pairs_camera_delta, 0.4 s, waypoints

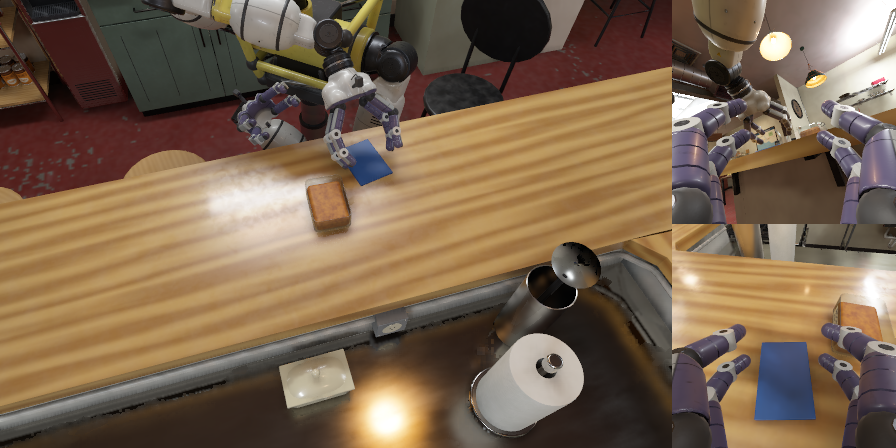R 100 -211 1339, 36 92 11, -89 38 -25, 125, tips 29 -75 235, 29 75 235, -29 76 235, -29 -75 235. L -204 -363 1509, 45 17 -88, -63 76 -17, 124, tips 30 75 235, 29 -75 235, -29 -75 235, -29 74 234. Camera 2152, 0 -55 -83

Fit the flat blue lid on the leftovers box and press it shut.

R: position x=+1 y=+13 z=+19 rotation rx=-0.1 ry=-0.1 rz=-0.1 grip=-22 thumb thumb_x=+0 thumb_y=+11 thumb_z=+0 index index_x=+0 index_y=-11 index_z=+0 middle middle_x=+0 middle_y=-12 middle_z=+0 ring ring_x=+0 ring_y=+11 ring_z=+0 | L: position x=+0 y=+0 z=+0 grip=+1 thumb thumb_x=+0 thumb_y=+0 thumb_z=+0 index index_x=+0 index_y=+0 index_z=+0 middle middle_x=+0 middle_y=+0 middle_z=+0 ring ring_x=+0 ring_y=+1 ring_z=+0
